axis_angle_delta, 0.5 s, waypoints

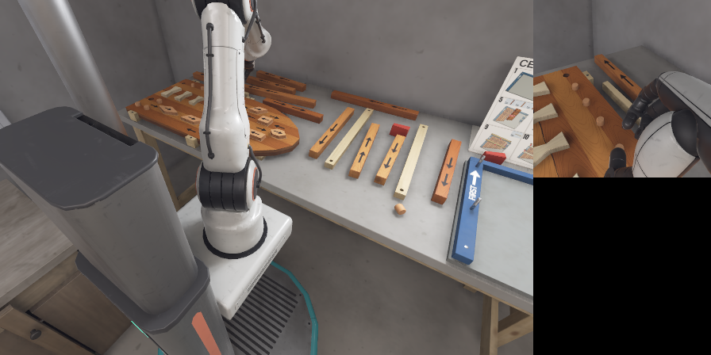R 533 428 935, -28 37 -88, 81 59 0, 18, tips 25 39 155, 24 95 156, 8 62 105, -14 57 94, -31 55 84. Base. Camera -234 -299 1409, 60 41 -69, 55 -83 -1

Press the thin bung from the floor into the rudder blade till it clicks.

position: 0.1 -0.2 0.5; rotation: -0.79 -0.61 0.03 21.0; gripper: 1.8; thumb: 0.0 0.0 0.0; index: -0.1 -0.1 0.0; middle: 0.0 0.0 0.0; little: 0.0 0.0 0.0
base: 0.0 0.0 0.0
